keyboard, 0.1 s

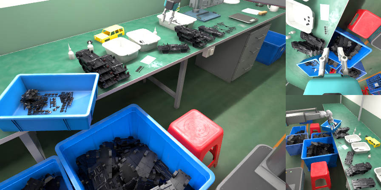R 115 324 911, -18 97 17, 89 23 -39, 22. Camera 1361, 0 66 75, 100 0 0

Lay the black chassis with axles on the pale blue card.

> a17 r1 s16 i1 q2
